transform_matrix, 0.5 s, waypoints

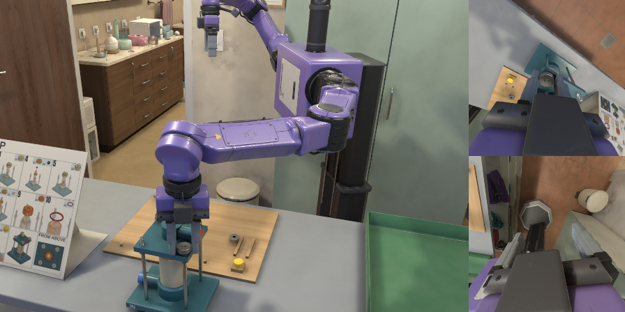R 360 -224 399, 0 0 -100, 0 -100 0, 94. L 517 622 179, 0 0 -100, 100 -5 0, 33. Base. Camera 552 1303 676, -17 -90 -41, -98 18 3
right matrix: 1.000 0.000 0.000 0.360 0.000 -1.000 0.000 -0.224 0.000 0.000 -1.000 0.399; gripper: 0.094
left matrix: 0.050 0.999 0.001 0.517 0.999 -0.050 0.000 0.622 0.000 0.001 -1.000 0.179; gripper: 0.033
base: 0.000 0.000 0.000

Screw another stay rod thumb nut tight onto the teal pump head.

right matrix: 1.000 -0.001 0.000 0.360 -0.001 -1.000 0.000 -0.225 0.000 0.000 -1.000 0.399
left matrix: 0.084 0.996 0.000 0.517 0.996 -0.084 -0.001 0.622 -0.001 0.000 -1.000 0.180; gripper: 0.000
